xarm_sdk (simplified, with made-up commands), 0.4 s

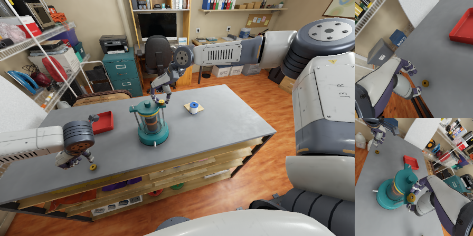R 582 -68 231, 0 0 -100, 47 88 0, 33, tips 15 23 124, 23 70 126, 6 71 126, -10 40 65, -22 40 58. L 448 301 87, 0 0 -100, -26 -97 0, 40, tips 15 -19 124, 23 -74 125, 6 -75 125, -10 -40 66, -21 -39 60. Base. Camera 128 -22 568, 68 -18 -71, -26 -97 0
right.set_servo_cartesian([582.4, -67.9, 230.7, -179.8, -0.1, 151.8])
right.set_gripper_position(290)
right.move_thumb(15.4, 23.1, 124.2)
right.move_index(23.4, 70.5, 125.6)
right.move_middle(5.9, 71.0, 125.5)
right.move_ring(-9.9, 40.4, 65.5)
right.move_little(-21.9, 39.8, 58.0)
left.set_servo_cartesian([448.2, 300.9, 87.2, 179.9, -0.1, -15.0])
left.set_gripper_position(358)
left.move_thumb(14.9, -18.9, 123.9)
left.move_index(23.3, -73.9, 125.4)
left.move_middle(6.3, -74.7, 125.3)
left.move_ring(-9.7, -40.2, 65.8)
left.move_little(-21.5, -39.2, 59.6)
base.move(0.0, 0.0, 0.0)

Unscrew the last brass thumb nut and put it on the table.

right.set_servo_cartesian([581.2, -65.4, 231.0, -180.0, -0.3, 114.4])
right.set_gripper_position(287)
right.move_thumb(15.7, 22.6, 124.3)
right.move_index(23.3, 71.0, 125.6)
right.move_middle(6.0, 70.8, 125.5)
right.move_ring(-9.9, 40.4, 65.3)
right.move_little(-21.3, 38.8, 59.5)
left.set_servo_cartesian([448.1, 301.2, 86.9, 179.9, -0.1, -15.0])
left.set_gripper_position(361)
left.move_thumb(14.5, -18.2, 123.7)
left.move_index(23.1, -74.2, 124.8)
left.move_middle(6.3, -75.2, 125.0)
left.move_ring(-9.7, -40.3, 65.6)
left.move_little(-21.4, -39.4, 59.6)
base.move(0.0, -0.1, 0.0)
